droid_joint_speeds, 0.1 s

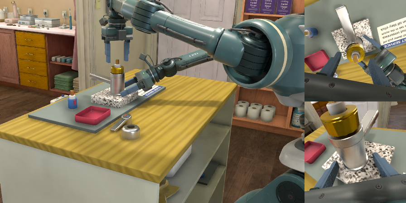R joints 83 -17 -118 38 -16 10 -61, 601 266 57, 40 81 -43, 89 -45 0, 81. L joints 107 29 -107 49 -73 94 -167, 608 284 184, 0 0 -100, -10 -100 0, 65. Torso joints 334. Base. Camera -461 952 442, 74 -59 -32, -61 -79 3

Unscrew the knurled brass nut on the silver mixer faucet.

[0.00, 0.00, -0.01, 0.00, 0.00, 0.00, 0.00, 0.26, -0.14, 0.11, -0.02, 0.23, -0.05, -0.20, 0.11, 0.41, 0.000, 0.000, 0.000, 0.00]
